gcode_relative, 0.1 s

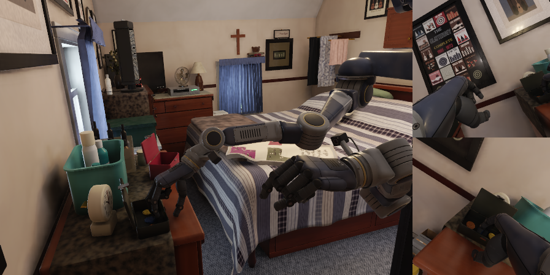R 800 -66 956, 23 19 -96, 97 6 24, 38, tips 15 20 124, 24 73 126, 6 73 125, -10 40 67, -21 39 60. L 626 197 1101, 71 -22 -67, -70 -13 -70, 17, tips 15 -24 125, 15 -69 125, 6 -44 74, -10 -40 66, -21 -39 60. Camera 859 604 1365, -25 -92 -29, -96 28 -5

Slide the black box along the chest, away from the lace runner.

T1 G91 G1 X0.0 Y0.6 Z-0.2 A0.0 B0.0 C0.0 S37.7
T2 G91 G1 X0.0 Y0.0 Z0.0 A0.0 B0.0 C0.0 S16.9
